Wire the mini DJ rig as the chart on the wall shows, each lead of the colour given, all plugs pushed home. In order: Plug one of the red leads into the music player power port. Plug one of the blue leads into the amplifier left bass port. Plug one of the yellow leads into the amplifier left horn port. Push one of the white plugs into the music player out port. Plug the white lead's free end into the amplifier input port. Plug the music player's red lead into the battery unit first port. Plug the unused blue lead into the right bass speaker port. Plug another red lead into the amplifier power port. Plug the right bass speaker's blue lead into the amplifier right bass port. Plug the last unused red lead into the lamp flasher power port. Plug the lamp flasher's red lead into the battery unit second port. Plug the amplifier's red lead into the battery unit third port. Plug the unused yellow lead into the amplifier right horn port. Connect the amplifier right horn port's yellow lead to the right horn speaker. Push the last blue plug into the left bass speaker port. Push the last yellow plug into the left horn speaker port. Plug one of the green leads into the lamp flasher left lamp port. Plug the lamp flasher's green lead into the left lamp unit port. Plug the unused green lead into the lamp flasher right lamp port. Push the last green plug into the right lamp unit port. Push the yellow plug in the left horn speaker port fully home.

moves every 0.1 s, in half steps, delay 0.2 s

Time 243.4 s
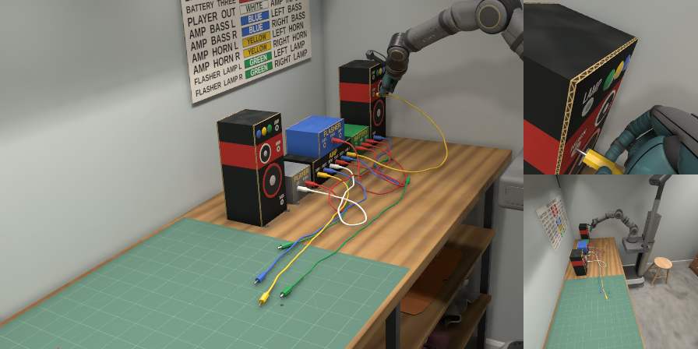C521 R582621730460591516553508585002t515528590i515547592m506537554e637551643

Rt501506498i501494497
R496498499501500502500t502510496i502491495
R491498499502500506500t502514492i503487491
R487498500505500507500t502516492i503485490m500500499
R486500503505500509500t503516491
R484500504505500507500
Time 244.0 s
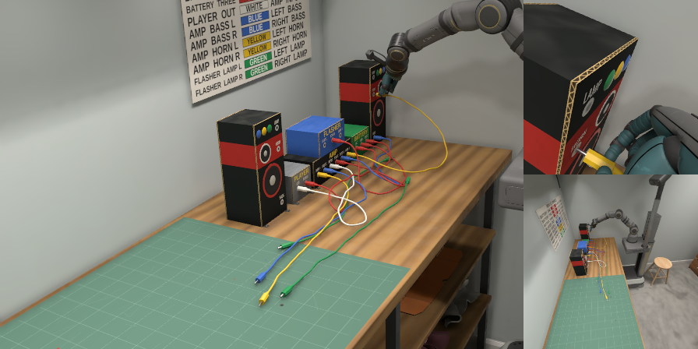C521 R582621730460590516553509585002t515528590i516547592m506538554e637551643

R485500505
R485498505
R483498506
R481498507
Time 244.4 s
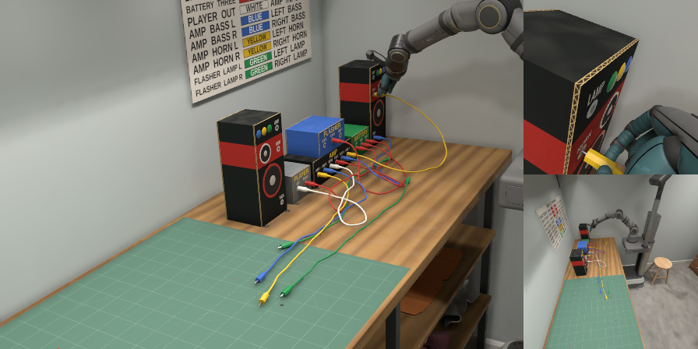C521 R580621730457588518553509585002t515529590i515548592m506538553e637551643

R479498508
R479500508
hold
hold
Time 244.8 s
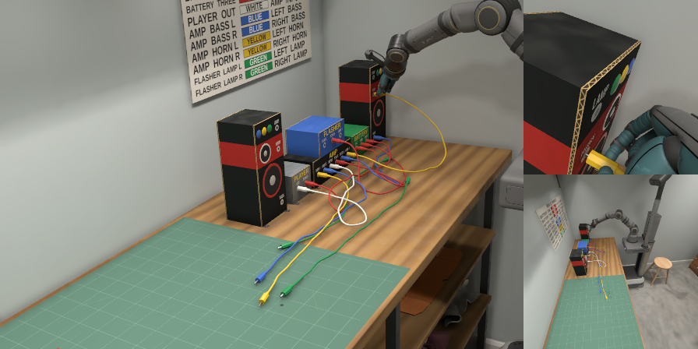C521 R579620731456588518553508585001t514529590i515548593m506538553e636552643

hold
R495498504t503512494i502487492
R499498504t501504499i501495498
R499498504t500499500i499500500
R501498504t500499500i499501500
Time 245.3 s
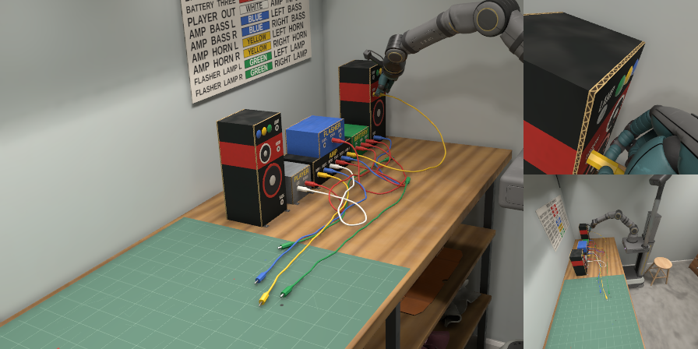C521 R579621731456588518553509585001t514529590i516548593m506538553e636553644

R506490500t500498500i499503500
R513480495t500498500i500503500
R523466492499498504500t500496500i500504500
R531458486497494510500t501498500i500504499m500499503
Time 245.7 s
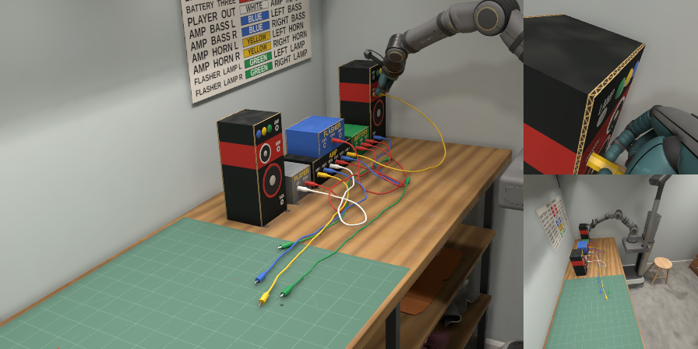C521 R579620732456588518552509585004t514527591i515549593m506538553e637552644

R538456486496486518500t501500500m500500505
R543460484495478527500
R544466482495472534500m500500505e596452495
R547470478497468537500m499499504e607460501
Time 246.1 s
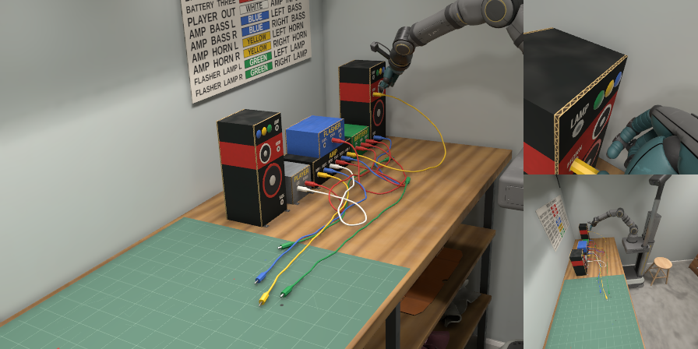C521 R583614730452586516549511586008t514524591i515553592m506537555e642547642

R547476477500464536500i500499500m499499504e616470509
R549480476505462530500e623484515
R548486474509458520500
R548486474514456510500
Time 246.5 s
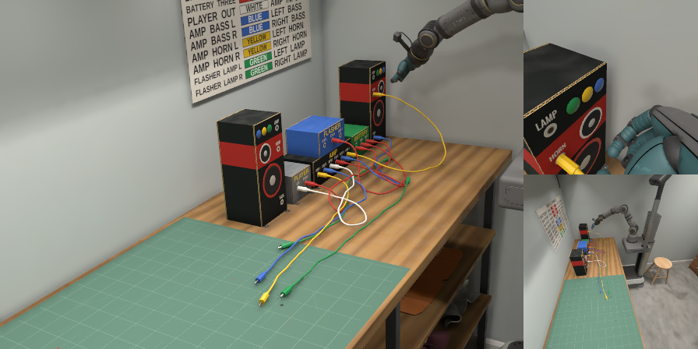C521 R589610726435576505532521592007t515525590i515554592m505537561e657540641

R547490472518456498500
R545492473520458486500e591510505
R543498472520462478500e575510500
R543504472519464472500e561508497
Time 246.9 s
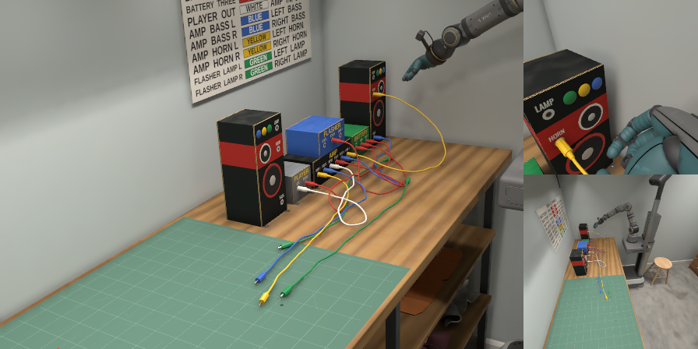C521 R597608722430571494509517598007t515525590i515553592m505536562e675539644

R541508472516468469500e549506493
R535510474514472469500e538506494
R525508482509480478500
hold
